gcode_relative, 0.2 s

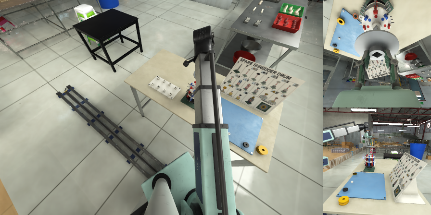R 482 524 311, 34 -14 -93, 39 92 0, 39. Base. Camera -10 226 783, 26 42 -87, 85 -53 0

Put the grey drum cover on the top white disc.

G91 G1 X0.0 Y0.0 Z-24.9 A0.0 B0.0 C0.0 S0.3
